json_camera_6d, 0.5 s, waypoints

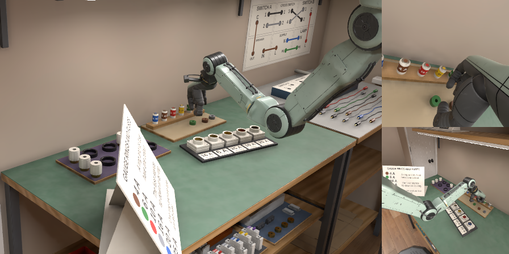R 13 -54 1877, -8 92 38, -28 -39 88, 20, tips 22 29 128, 23 84 130, 8 53 90, -13 48 80. Base. Camera 723, 8 -92 -38
{"arm": {"position": [0.013, -0.054, 1.877], "rotation": [-0.958, 0.036, -0.285, -0.277, -0.387, 0.880], "gripper": 0.020, "thumb": [0.022, 0.029, 0.128], "index": [0.023, 0.084, 0.130], "middle": [0.008, 0.053, 0.090], "ring": [-0.013, 0.048, 0.080]}, "base": [0.000, 0.000, 0.000]}

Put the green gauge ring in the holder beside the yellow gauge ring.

{"arm": {"position": [0.009, -0.011, 1.895], "rotation": [-0.957, 0.035, -0.286, -0.277, -0.389, 0.879], "gripper": 0.020, "thumb": [0.022, 0.028, 0.128], "index": [0.023, 0.083, 0.130], "middle": [0.008, 0.053, 0.090], "ring": [-0.013, 0.048, 0.079]}, "base": [0.000, 0.000, 0.000]}
